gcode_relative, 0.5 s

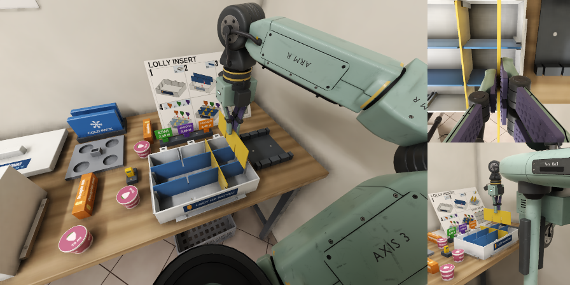R 612 -60 170, 1 0 -100, 33 -94 1, 2. Base. Head -1 44. Camera 238 -1 475, 72 -1 -70, -2 -100 0

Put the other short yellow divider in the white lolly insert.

G91 G1 X-51.2 Y99.0 Z-0.8 A0.0 B0.0 C0.0 S0.0
